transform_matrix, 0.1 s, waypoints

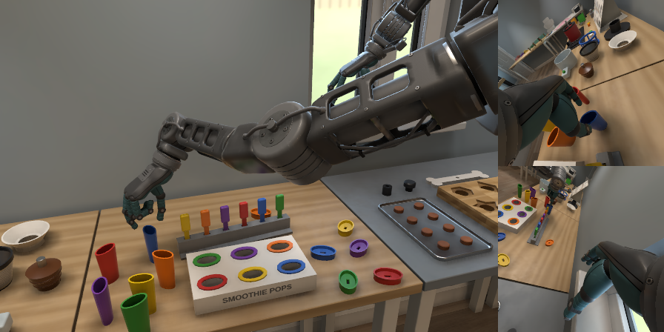R 354 -378 293, 0 0 -100, 91 42 0, 96, tips 15 -12 123, 21 106 124, 4 106 125, -13 107 122. L 701 173 114, -1 0 -100, -52 -85 0, 29, tips 15 -16 125, 15 -77 125, 6 -43 75, -10 -40 66. Base. Camera 150 740 568, 41 -82 -40, -90 -43 -4
right matrix: -0.417 0.909 -0.003 0.354 0.909 0.417 0.001 -0.378 0.002 -0.002 -1.000 0.293; gripper: 0.096; thumb: 0.015 -0.012 0.123; index: 0.021 0.106 0.124; middle: 0.004 0.106 0.125; ring: -0.013 0.107 0.122
left matrix: 0.852 -0.524 -0.010 0.701 -0.524 -0.852 0.002 0.173 -0.010 0.003 -1.000 0.114; gripper: 0.029; thumb: 0.015 -0.016 0.125; index: 0.015 -0.077 0.125; middle: 0.006 -0.043 0.075; ring: -0.010 -0.040 0.066
base: 0.000 0.000 0.000

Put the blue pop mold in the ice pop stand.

right matrix: -0.408 0.913 -0.004 0.354 0.913 0.408 0.001 -0.379 0.002 -0.004 -1.000 0.293
left matrix: 0.851 -0.525 -0.010 0.701 -0.525 -0.851 0.002 0.173 -0.010 0.004 -1.000 0.110; gripper: 0.028; thumb: 0.015 -0.020 0.125; index: 0.015 -0.075 0.125; middle: 0.007 -0.044 0.074
base: 0.000 0.001 -0.001
